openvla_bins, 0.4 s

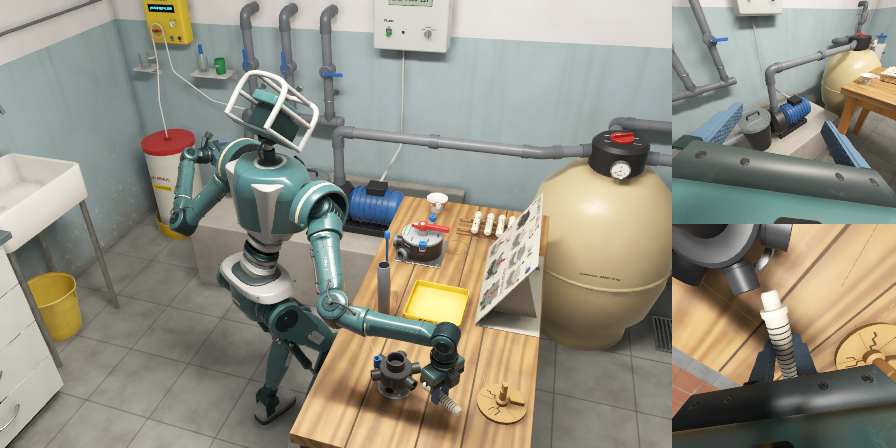R 270 447 1502, 3 83 55, 80 -35 48, 24. L -398 -294 2348, 82 -16 54, 49 68 -54, 110. Base. Camera 2058, -4 -83 -55

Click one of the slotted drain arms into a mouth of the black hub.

117 139 123 128 119 124 1 128 128 128 128 128 128 255 128 128 128
